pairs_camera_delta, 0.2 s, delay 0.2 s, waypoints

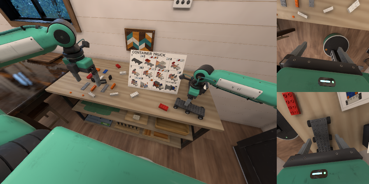R 331 48 617, 1 68 73, 50 -64 59, 84. L -250 -54 462, 0 68 73, 95 22 -21, 110. Base. Head 18 47. Camera 568, 0 -68 -73

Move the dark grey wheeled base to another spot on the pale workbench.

R: position x=-3 y=+12 z=+6 | L: position x=+0 y=+0 z=+0 rotation rx=+0.1 ry=+0.0 rz=+0.0
